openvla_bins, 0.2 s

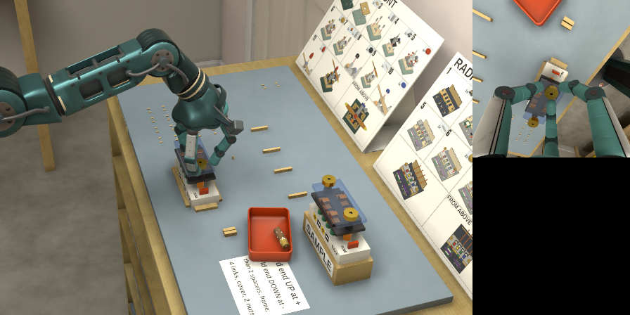R -66 5 1305, -2 80 60, -97 13 -21, 31, tips 0 -24 152, 21 12 153, -21 12 152. Base. Camera 1737, 2 -80 -61

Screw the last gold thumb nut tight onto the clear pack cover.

127 128 128 128 128 128 54 128 128 128 128 128 128 128 128 128 128 128 128
